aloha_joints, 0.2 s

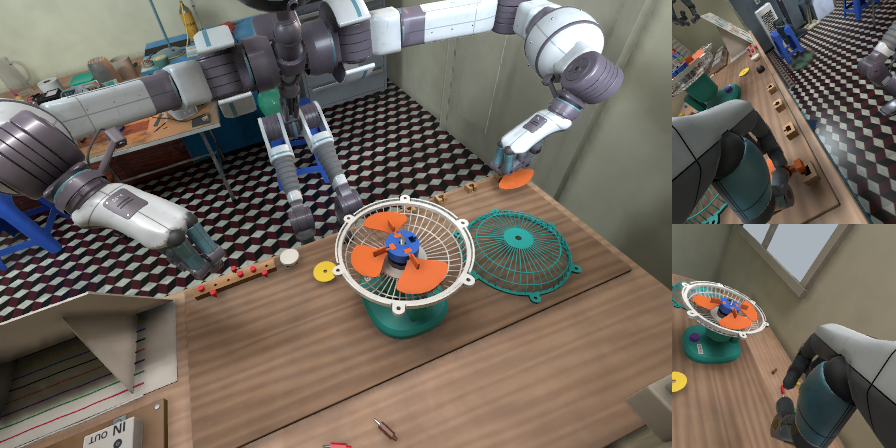R joints 147 68 -94 99 111 -58 -14, 776 -321 1061, 12 12 -98, 70 69 17, 4, tips 25 41 133, 27 76 135, 9 54 93. L joints 133 77 -97 101 126 -74 -71, 639 404 855, 0 0 -100, 0 100 0, 0, tips 24 -48 133, 27 -67 136, 9 -56 79. Torso joints 271. Base. Camera 1143 -180 1454, -67 14 -73, 35 93 -13
[2.316, 1.340, -1.699, 1.769, 2.194, -1.299, -1.240, 0.00, 0.024, -0.048, 0.133, 0.027, -0.067, 0.136, 0.009, -0.056, 0.079, 2.562, 1.185, -1.636, 1.732, 1.931, -1.006, -0.242, 0.03, 0.025, 0.041, 0.133, 0.027, 0.076, 0.135, 0.009, 0.054, 0.093, 0.271, 0.000, 0.000, 0.000]

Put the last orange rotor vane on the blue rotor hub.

[2.324, 1.331, -1.690, 1.789, 2.174, -1.257, -1.145, 0.00, 0.026, -0.056, 0.129, 0.030, -0.059, 0.131, 0.009, -0.056, 0.079, 2.561, 1.186, -1.636, 1.731, 1.932, -1.006, -0.243, 0.03, 0.025, 0.040, 0.133, 0.027, 0.076, 0.135, 0.009, 0.054, 0.093, 0.271, 0.000, 0.000, 0.000]
